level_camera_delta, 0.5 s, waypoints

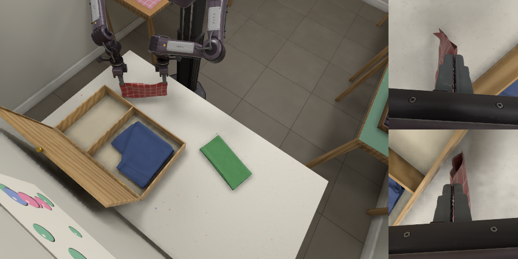R -326 1045 768, 2 97 -25, -10 25 96, 2. L -85 1044 791, 4 97 -25, 11 -25 -96, 2. Base. Camera 1208, 8 90 42, 100 -9 0

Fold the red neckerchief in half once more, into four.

R499502499500500500503 L500502499499500500498 B500500500
